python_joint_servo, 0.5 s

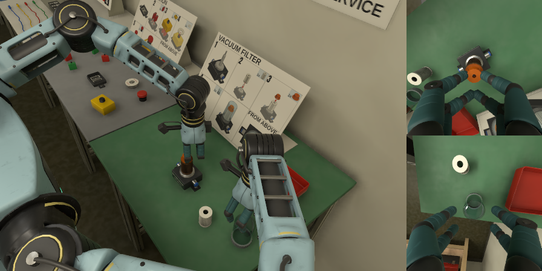R joints 104 63 -109 112 -86 82 -137, 443 -264 131, 0 0 -100, 100 8 0, 58, tips 19 -37 131, 19 37 131, -19 37 131, -19 -37 131. L joints 110 2 -122 80 -62 66 121, 476 -24 111, 0 0 -100, 57 82 0, 18, tips 19 17 130, 19 -17 130, -19 -5 126, -19 5 126. Torso joints 726. Base. Camera 105 -465 762, 48 52 -71, 75 -66 2
right.servo_j([1.823, 1.100, -1.897, 1.960, -1.506, 1.431, -2.389])
right.gripper.move(0.058)
right.move_thumb(0.019, -0.037, 0.131)
right.move_index(0.019, 0.037, 0.131)
right.move_middle(-0.019, 0.037, 0.131)
right.move_ring(-0.019, -0.037, 0.131)
left.servo_j([1.928, 0.039, -2.126, 1.395, -1.087, 1.144, 2.109])
left.gripper.move(0.018)
left.move_thumb(0.019, 0.017, 0.130)
left.move_index(0.019, -0.017, 0.130)
left.move_middle(-0.019, -0.005, 0.126)
left.move_ring(-0.019, 0.005, 0.126)
torso.move(0.726)
base.move(0.000, 0.000, 0.000)

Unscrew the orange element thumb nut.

right.servo_j([1.822, 1.100, -1.897, 1.958, -1.506, 1.431, -2.389])
right.gripper.move(0.059)
right.move_thumb(0.019, -0.038, 0.131)
left.servo_j([1.964, 0.043, -2.175, 1.409, -1.034, 1.108, 2.554])
left.gripper.move(0.022)
left.move_thumb(0.019, 0.020, 0.130)
left.move_index(0.019, -0.020, 0.130)
left.move_middle(-0.019, -0.009, 0.127)
left.move_ring(-0.019, 0.009, 0.127)
